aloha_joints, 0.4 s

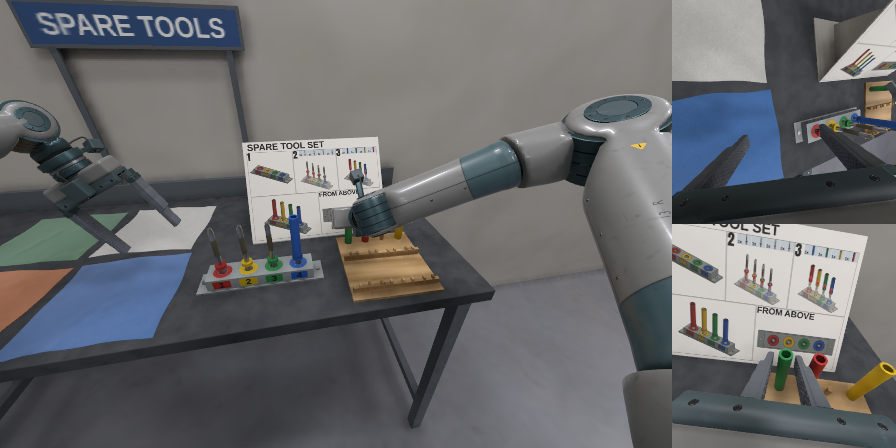R joints 116 34 -124 119 -142 67 -73, 739 -175 86, 85 -4 -53, -4 -100 0, 38. L joints 116 45 -113 72 -49 82 -157, 691 308 130, 0 -42 -91, 1 -91 42, 128. Torso joints 552. Base. Head -11 32. Camera 144 -17 449, 83 -17 -53, -20 -98 0
[2.024, 0.791, -1.972, 1.262, -0.851, 1.426, -2.740, 1.00, 2.033, 0.592, -2.159, 2.074, -2.486, 1.174, -1.273, 0.30, 0.552, 0.000, 0.000, 0.000, -0.201, 0.550]

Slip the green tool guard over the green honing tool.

[2.024, 0.791, -1.972, 1.262, -0.851, 1.426, -2.740, 1.00, 2.033, 0.591, -2.159, 2.074, -2.485, 1.175, -1.273, 0.23, 0.552, 0.000, 0.000, 0.000, -0.201, 0.550]
